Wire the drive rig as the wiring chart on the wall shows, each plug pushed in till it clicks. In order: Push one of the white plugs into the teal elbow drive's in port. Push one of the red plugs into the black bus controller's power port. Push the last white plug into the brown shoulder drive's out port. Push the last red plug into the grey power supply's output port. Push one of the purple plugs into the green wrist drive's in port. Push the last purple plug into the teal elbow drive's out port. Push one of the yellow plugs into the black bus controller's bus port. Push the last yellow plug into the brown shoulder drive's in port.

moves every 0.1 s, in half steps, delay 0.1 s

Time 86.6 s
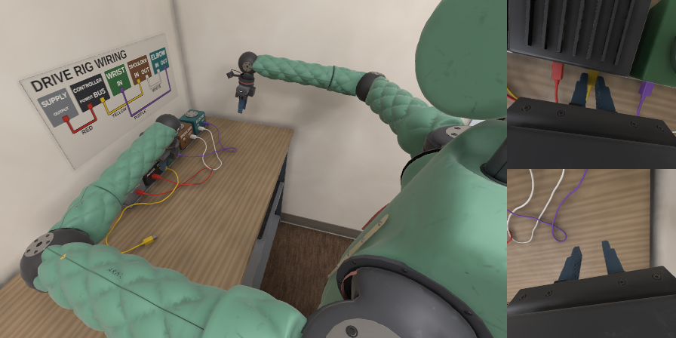C539 R488624508483598505531500595036e620584476 L409654437469594510531500595015e407605306

hold
hold
hold
hold
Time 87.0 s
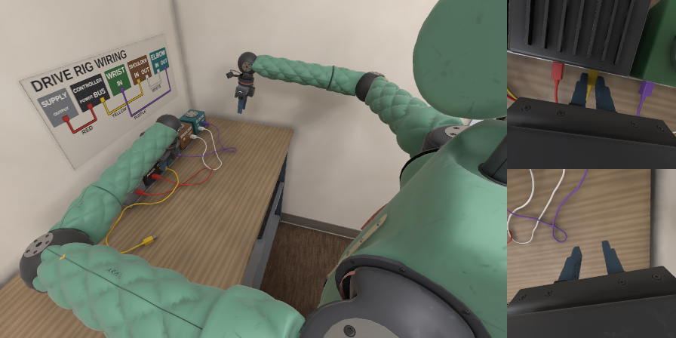C539 R487625508483598505531500595036e620584476 L409655437468594510531500595015e407605306

L497496497502500501521
L500494496
hold
L502494496
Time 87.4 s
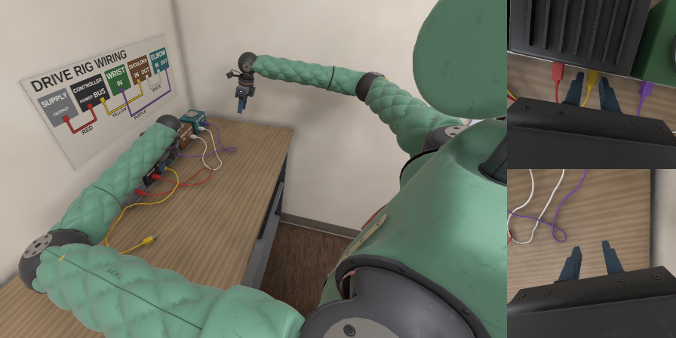C539 R487625508483598505531500595036e620584476 L409654437468594511531499595036e407605305

L502492496
L503488497
L507478494
L514466488
